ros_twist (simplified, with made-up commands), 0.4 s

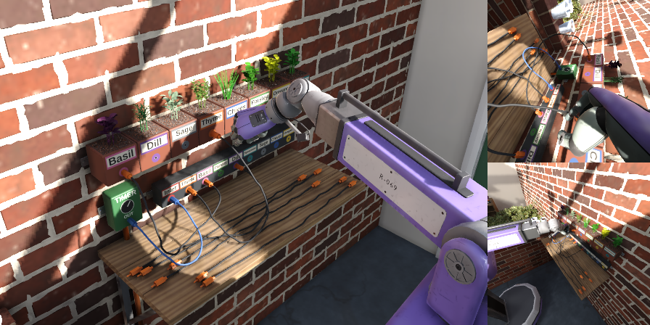R 716 -119 257, 58 -30 -76, 41 91 -4, 6, tips 15 29 122, 15 66 123, 6 36 87, -9 32 78, -18 32 70. Base. Camera -41 696 878, 58 -62 -53, -73 -68 0

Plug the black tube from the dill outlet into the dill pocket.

twist: {linear: {x: -0.037, y: 0.257, z: 0.040}, angular: {x: -0.13, y: -0.09, z: -0.68}}
gripper: {position: 0.007}
thumb: {thumb_x: 0.000, thumb_y: 0.000, thumb_z: 0.000}
index: {index_x: 0.000, index_y: 0.000, index_z: 0.000}
middle: {middle_x: 0.000, middle_y: 0.000, middle_z: 0.000}
ring: {ring_x: 0.000, ring_y: 0.000, ring_z: 0.000}
little: {little_x: 0.000, little_y: 0.000, little_z: 0.000}
cmd_vel: {linear: {x: 0.000, y: 0.000}, angular: {z: 0.000}}
